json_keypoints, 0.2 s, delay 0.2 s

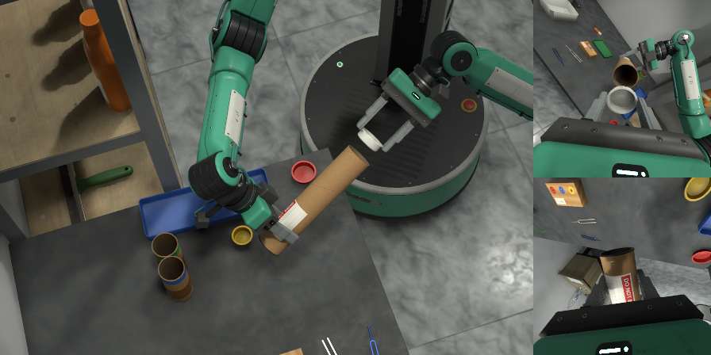R 783 5 214, -9 59 -80, -64 -65 -41, 53. L 577 109 305, 76 -43 -49, -20 -87 46, 55. Camera 1388 331 1789, -39 -23 -89, -39 92 -6
{"right": {"points": [794.0, -65.7, 309.7, 805.9, 29.1, 228.5, 759.4, -18.3, 198.9]}, "left": {"points": [485.8, 160.6, 364.0, 569.2, 76.2, 322.6, 584.2, 141.0, 288.3]}}

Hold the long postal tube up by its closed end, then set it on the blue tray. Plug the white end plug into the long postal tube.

{"right": {"points": [794.1, -65.7, 309.8, 802.8, 26.0, 226.7, 762.4, -15.0, 201.1]}, "left": {"points": [493.8, 158.4, 375.4, 580.4, 82.3, 328.9, 591.0, 139.7, 300.3]}}
